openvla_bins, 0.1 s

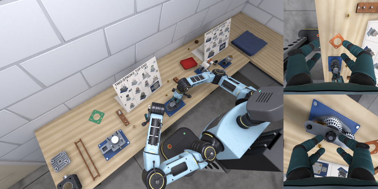R 270 34 1075, -4 46 89, -45 78 -43, 35, tips 19 -26 131, 19 26 131, -19 24 131, -19 -23 130. L 70 177 869, -4 46 89, -60 -72 35, 53, tips 19 35 131, 19 -35 131, -19 -35 131, -19 35 131. Base. Camera 1068, 4 -46 -88

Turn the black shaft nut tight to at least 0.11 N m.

128 127 126 128 128 128 78 128 128 128 128 128 128 128 128 128 128 128 129 128 128 128 128 128 128 121 128 128 128 128 128 128 128 128 128 128 128 128 128 128 128
